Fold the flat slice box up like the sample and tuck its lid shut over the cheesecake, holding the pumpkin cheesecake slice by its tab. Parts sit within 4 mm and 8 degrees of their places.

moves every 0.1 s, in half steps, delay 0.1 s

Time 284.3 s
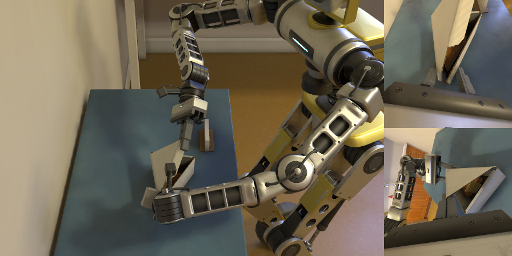C540 R497740520485553416445566551001e498708638 L484763498490566575594532485041e559719476

R500500500498502496521
R502498499493510479500
R501498497492510477500
R500500500496506486500
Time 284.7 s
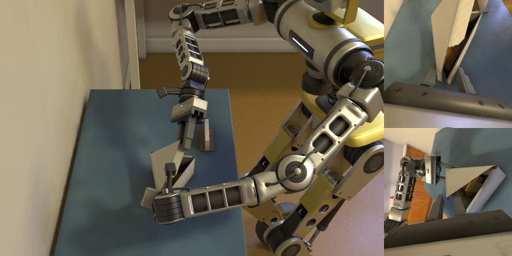C540 R498740520486552416451570552022e498709638 L484763498490566575594531485042e559719476

R500500500498502496500
hold
hold
hold
R500500500500500500495
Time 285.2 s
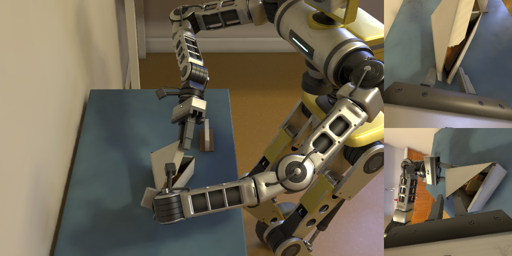C540 R497740519486551415454573552022e499710638 L484763498490566575594531485042e559719476

hold
R500500500500500500495
hold
R500500500500500500497
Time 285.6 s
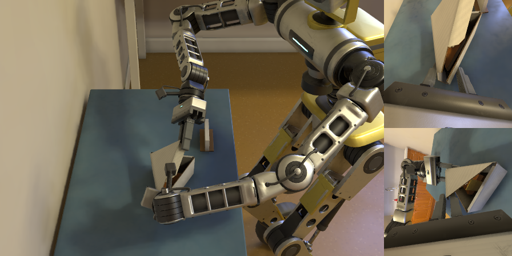C540 R497740519486551415454573552012e499710638 L484763498490566575594531485042e559719476

hold
R500500500500500500497
hold
R500500500500500500497
